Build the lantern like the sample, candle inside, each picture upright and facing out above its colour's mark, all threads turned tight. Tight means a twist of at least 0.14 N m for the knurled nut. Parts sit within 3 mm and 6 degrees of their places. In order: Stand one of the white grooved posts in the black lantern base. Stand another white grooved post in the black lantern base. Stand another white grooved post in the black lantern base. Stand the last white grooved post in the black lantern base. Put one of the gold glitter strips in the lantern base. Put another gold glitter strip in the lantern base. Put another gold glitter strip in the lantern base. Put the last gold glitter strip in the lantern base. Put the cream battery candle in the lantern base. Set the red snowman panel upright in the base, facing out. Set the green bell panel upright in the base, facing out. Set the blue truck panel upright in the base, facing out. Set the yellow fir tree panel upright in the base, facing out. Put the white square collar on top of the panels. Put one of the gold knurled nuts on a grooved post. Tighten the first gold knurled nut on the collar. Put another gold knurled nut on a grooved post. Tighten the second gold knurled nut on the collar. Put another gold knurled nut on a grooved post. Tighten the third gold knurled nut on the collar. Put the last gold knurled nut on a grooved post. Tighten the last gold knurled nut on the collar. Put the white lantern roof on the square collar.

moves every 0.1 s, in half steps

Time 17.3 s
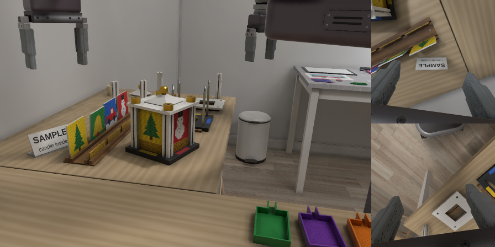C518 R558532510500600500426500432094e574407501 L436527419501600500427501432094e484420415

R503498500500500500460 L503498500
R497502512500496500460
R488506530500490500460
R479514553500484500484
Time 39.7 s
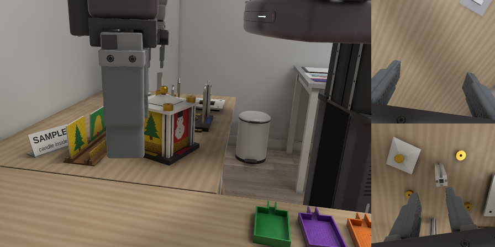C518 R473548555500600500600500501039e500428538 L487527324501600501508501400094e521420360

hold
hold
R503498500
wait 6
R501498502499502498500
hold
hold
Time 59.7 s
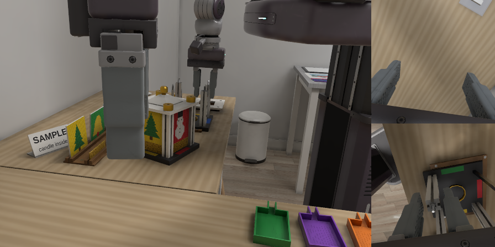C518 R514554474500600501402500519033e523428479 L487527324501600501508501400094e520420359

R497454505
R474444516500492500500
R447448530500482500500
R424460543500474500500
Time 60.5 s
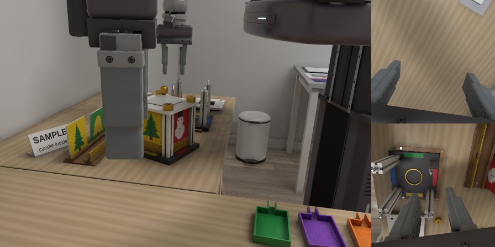C518 R490541487500600500400500491039e499414489 L487527324501600501508501400094e520419359

R403496552500468500500
R400498552500468500500
R403504552500468500500
R405512554501468502500
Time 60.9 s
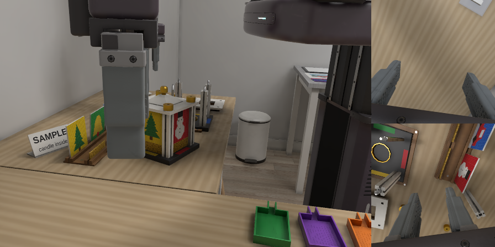C518 R469541497501600500405501469039e493418499 L487527324501600501508501400094e520419359

R405518551501468502500
R409522550501470502500
R417524546500472503500
R438520537500478503500
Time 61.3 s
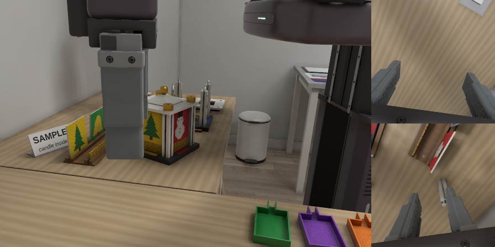C518 R450546507501600500414500449039e486428506 L487527324501600501508501400094e520419359

R460514524501486502500
R482506512
hold
hold
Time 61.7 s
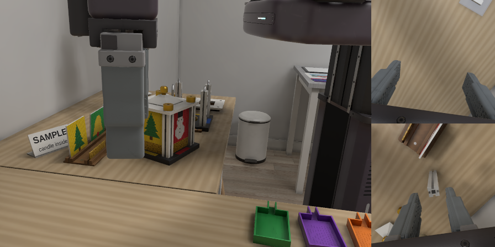C518 R445548510500600500418500443039e484432507 L487527324501600501508501400094e520419359

hold
R501512502
R501526502
R501536502498498501500
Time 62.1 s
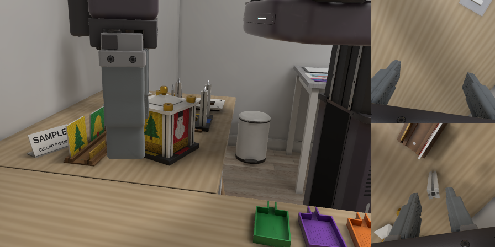C518 R445550510500600501418500443039e484434507 L487527324501600501508501400094e520419359

R501540502
R501530502500500500500
R501518502
R501508502
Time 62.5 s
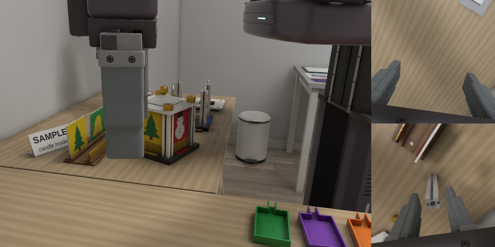C518 R445557510500600500418500443039e482440508 L487527324501600501508501400094e520419359

hold
hold
hold
R501498502500500500462
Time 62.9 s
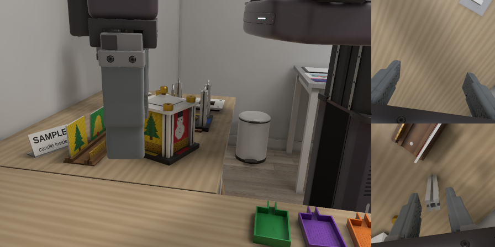C518 R445557510500600500418500443038e481440508 L487527324501600501508501400094e520419359

hold
hold
hold
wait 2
R506474501
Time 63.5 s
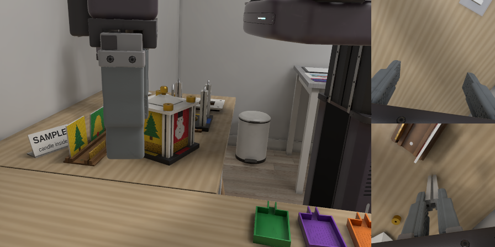C518 R445557510500600500418500443018e481440508 L487527324501600501508501400094e520419359

R514446499498504501500
R535424495500514500500
R558416492500526500500
R571414489499530498500
